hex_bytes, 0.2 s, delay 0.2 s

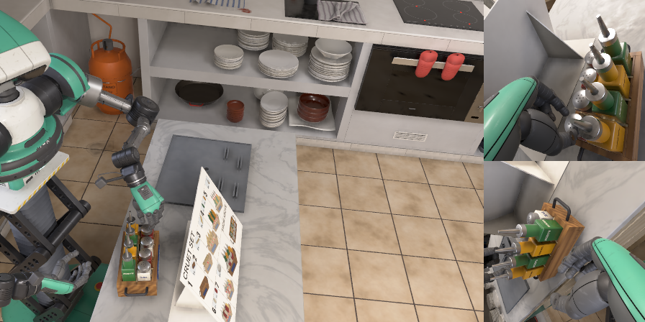R -362 1093 782, 30 7 95, 63 74 -26, 30, tips 15 24 125, 21 70 125, 4 69 125, -12 70 122, -28 72 109. L -201 1099 935, -1 100 0, -72 -1 69, 11, tips 15 -28 125, 15 -65 126, 7 -43 74, -10 -40 66, -21 -39 60. Base. Camera 1232, 6 66 75, 100 -9 0

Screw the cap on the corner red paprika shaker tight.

800800800800800800AF48008008008008008008008008008008008008008008007FF8078187F67FCCDDE31800800800800800800800800800800800800800800800800800800
